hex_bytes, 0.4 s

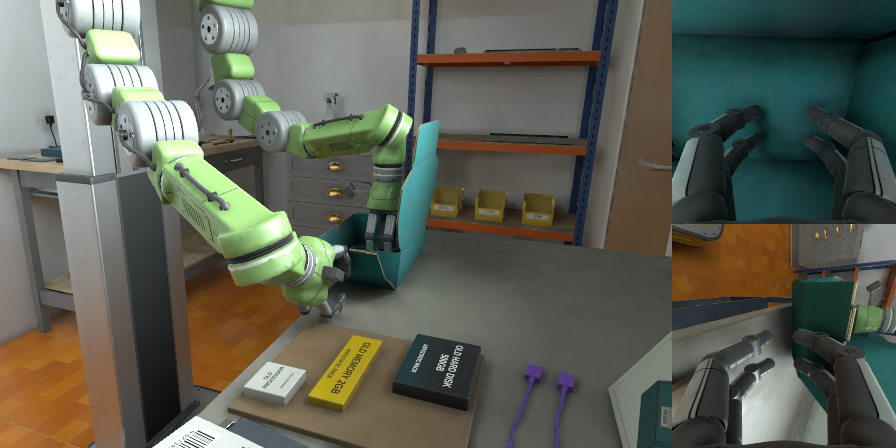R -5 293 706, 31 50 81, 19 -87 46, 22, tips 19 -20 147, 18 19 147, -18 19 147, -18 -19 146. L 107 321 949, 1 100 -1, 36 1 93, 49, tips 19 33 147, 18 -32 147, -18 -33 147, -18 33 146. Base. Camera 1189, 0 27 96, 100 -1 0

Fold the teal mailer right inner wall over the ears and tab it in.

7FCA7F8F77BF808805AF18007B480180085C7FF8008478008007A88018008008008008008009057EE8027F58007F1802800800800800800800800800800
